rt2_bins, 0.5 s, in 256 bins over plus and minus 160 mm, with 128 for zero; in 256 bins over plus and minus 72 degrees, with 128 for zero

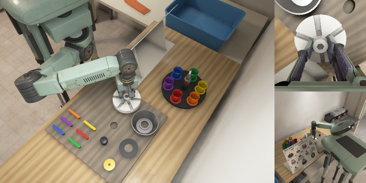R 579 14 988, 0 -1 -100, -43 -90 0, 34. Base. Camera 958 -302 1826, -37 37 -85, 67 74 4

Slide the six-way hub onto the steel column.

0 138 175 180 128 128 128 202 128 128 128
